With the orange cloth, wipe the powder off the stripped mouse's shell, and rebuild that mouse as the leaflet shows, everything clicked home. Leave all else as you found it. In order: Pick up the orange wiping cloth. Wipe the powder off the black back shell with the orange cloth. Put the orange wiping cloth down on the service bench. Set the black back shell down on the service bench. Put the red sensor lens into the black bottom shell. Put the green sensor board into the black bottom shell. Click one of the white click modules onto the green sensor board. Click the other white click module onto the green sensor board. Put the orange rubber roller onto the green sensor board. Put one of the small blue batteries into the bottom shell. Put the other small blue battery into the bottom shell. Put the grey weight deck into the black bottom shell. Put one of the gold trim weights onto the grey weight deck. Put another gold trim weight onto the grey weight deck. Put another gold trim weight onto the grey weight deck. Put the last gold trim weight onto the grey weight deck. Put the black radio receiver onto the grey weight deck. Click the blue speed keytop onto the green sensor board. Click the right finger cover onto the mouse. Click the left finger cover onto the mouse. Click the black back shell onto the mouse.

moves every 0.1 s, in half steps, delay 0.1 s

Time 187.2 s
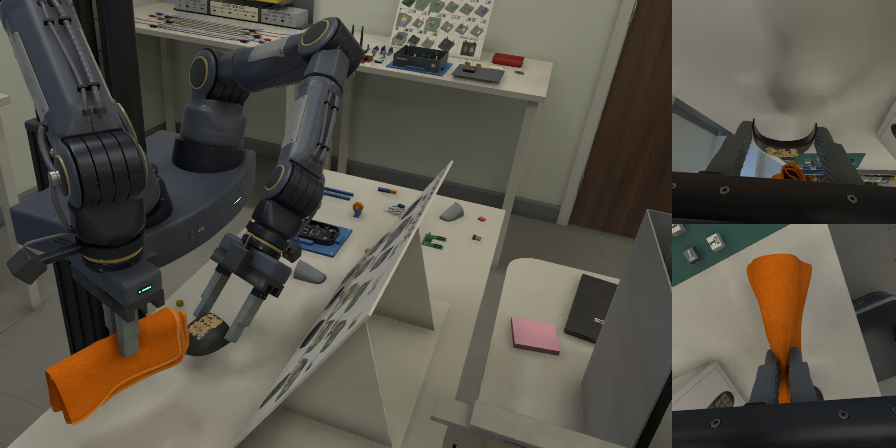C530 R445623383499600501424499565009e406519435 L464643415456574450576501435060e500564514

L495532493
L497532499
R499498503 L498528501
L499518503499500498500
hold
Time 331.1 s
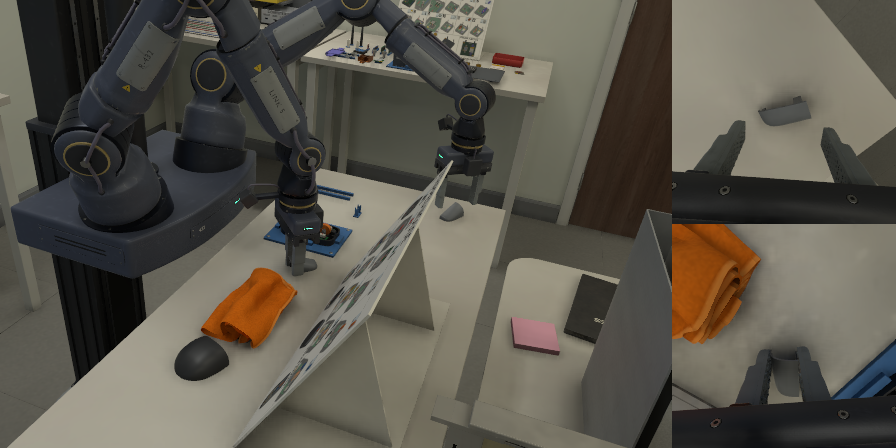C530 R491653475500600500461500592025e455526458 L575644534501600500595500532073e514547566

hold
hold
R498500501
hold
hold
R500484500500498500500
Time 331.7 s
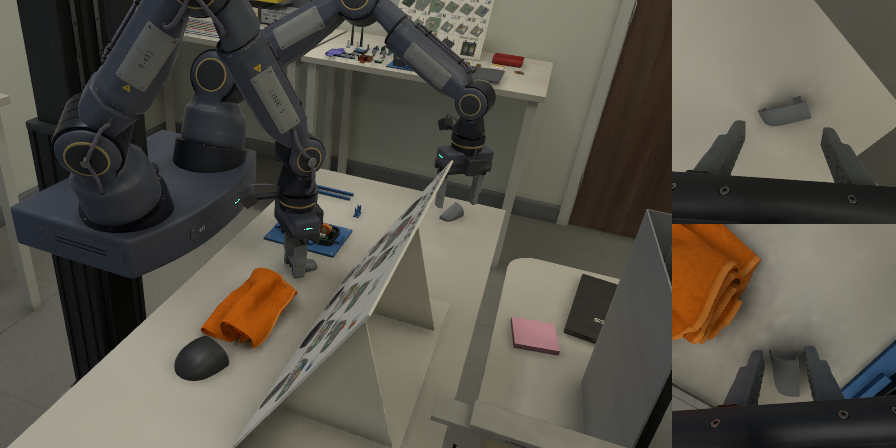C530 R491653475500600500461500592039e455526458 L575644534501600500595500532073e514547566

R504460500500496500500
R507454502500478500535
R504470500500450500500
R503490501500428500500
R503496501500422500500
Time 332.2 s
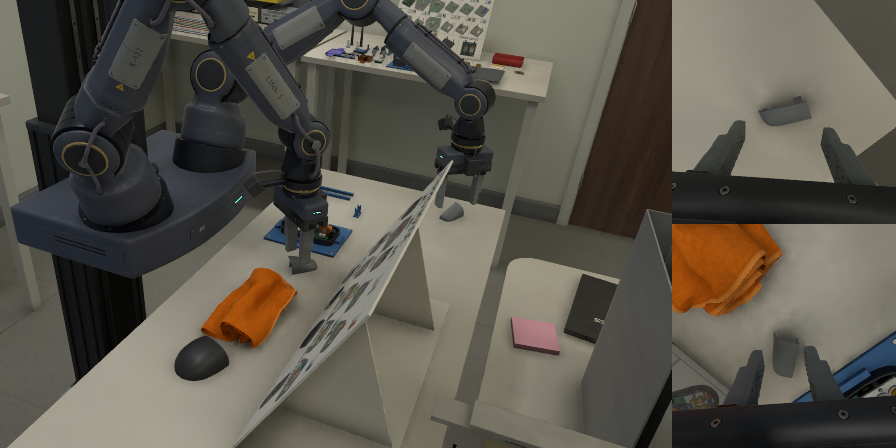C530 R492646475500600500435500576047e450524453 L575644534501600500595500532073e514547566

R503496501500418500500
R504496500502420499500
R504496500502420499500
R504498500500420500500
R505498502500418500500
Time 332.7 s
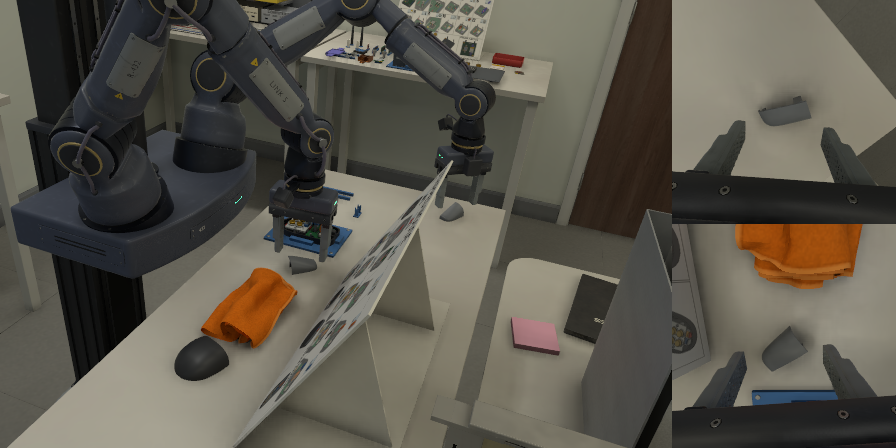C530 R494645475500600500401500513074e451527446 L575644534501600500595500532073e514547566

R505498502500418500500
R506498500499420498500
R506498500499422498500
R504498500502428499500
R504498500500440500500
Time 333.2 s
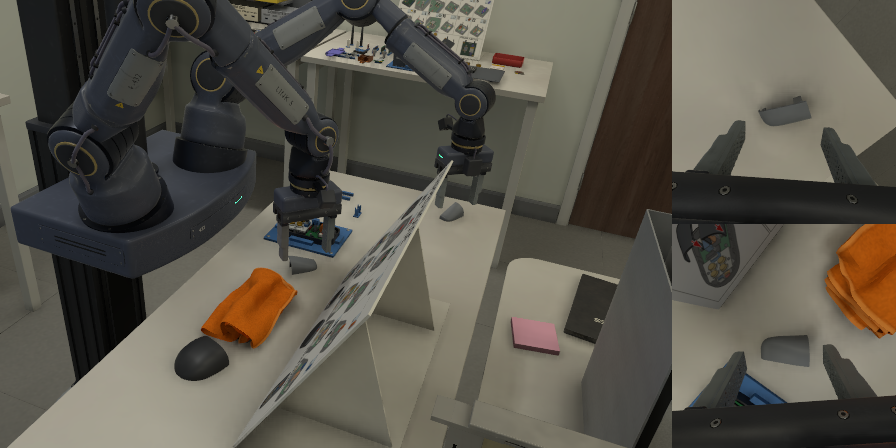C530 R496645476500600500416500445074e452531440 L575644534501600500595500532073e514547566

R503498501500454500500
R501498502500470500500
R500498500500484500500
hold
hold
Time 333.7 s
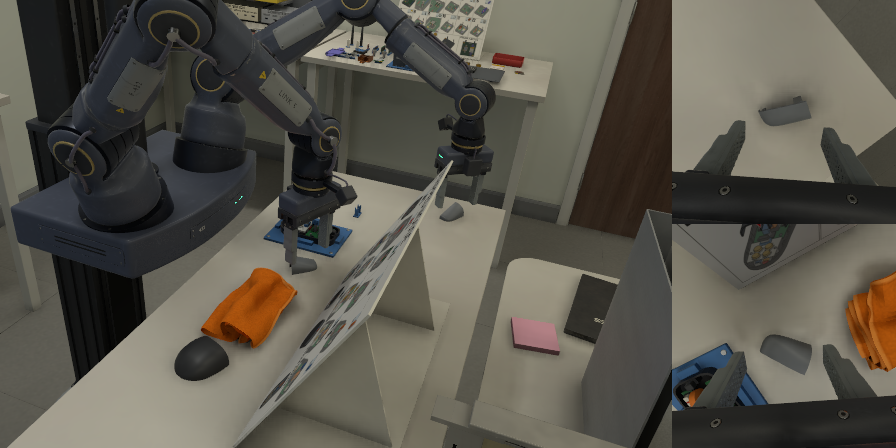C530 R497644476500600500433500426074e453533438 L575644534501600500595500532073e514547566

hold
R496518500500502500500
R496536500500504500500
R496542500
R497534499
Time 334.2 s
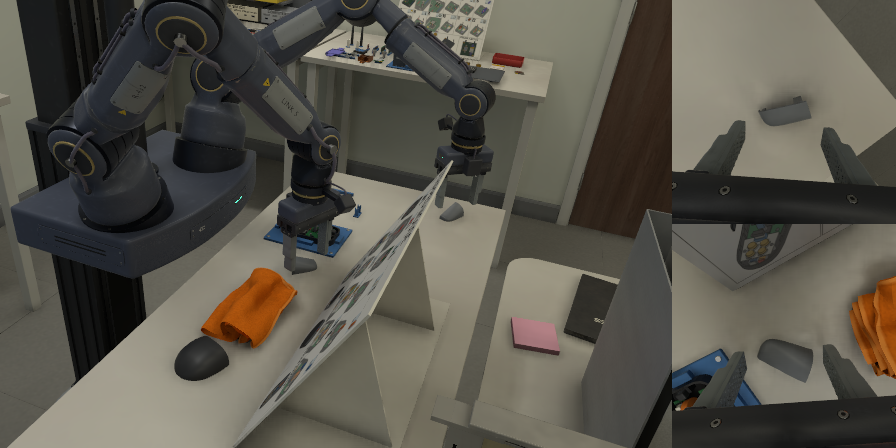C530 R496650475500600500431500427074e456535438 L575644534501600500595500532073e514547566

R497520499
hold
hold
R498498501500500500482
hold
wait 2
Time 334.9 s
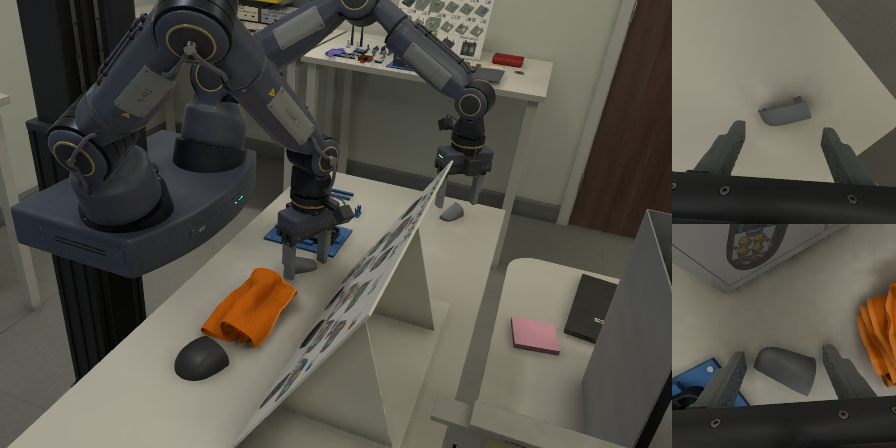C530 R496653475500600500431500427068e458537438 L575644534501600500595500532073e514547566

hold
hold
R498498501500500500497
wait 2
R499470498
R499442503499504498500
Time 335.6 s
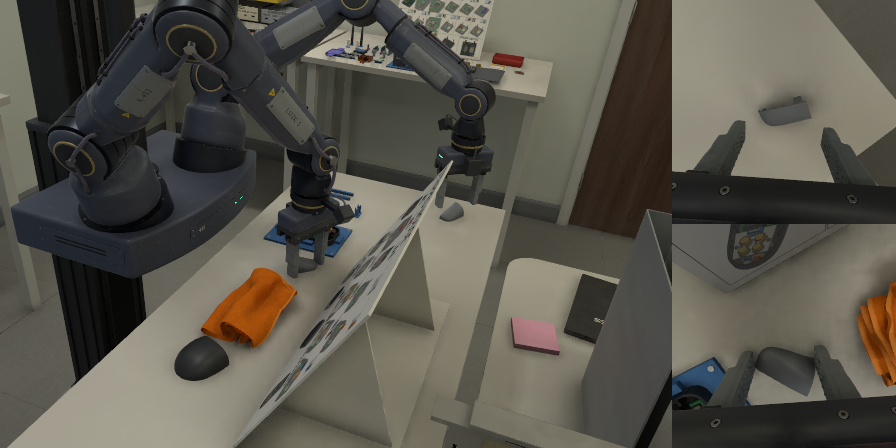C530 R496652475500600500431500427057e457536438 L575644534501600500595500532073e514547566

R503432520499518498500
R509442541500538500500
R516466560501558502500
R518486570500570500500
R517498573500570500500
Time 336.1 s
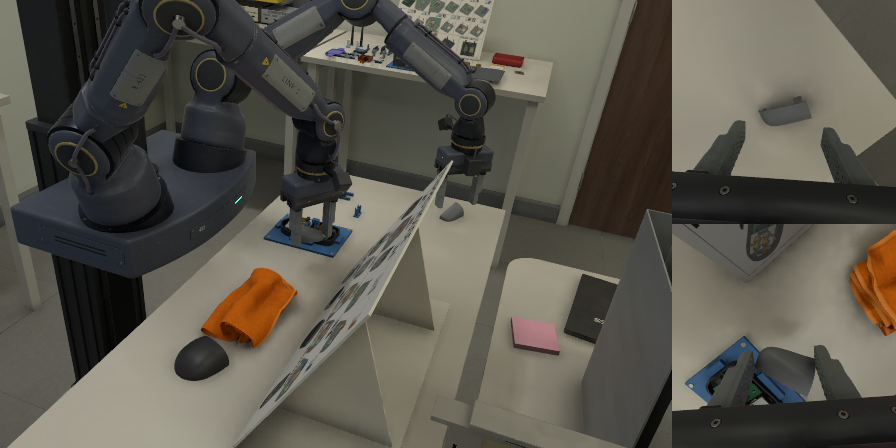C530 R499639485500600500412500452057e455530446 L575644534501600500595500532073e514547566

R515500567500566500500
R511506547500548500500
R507512529502530499500
R502510512
R499504503500504500500
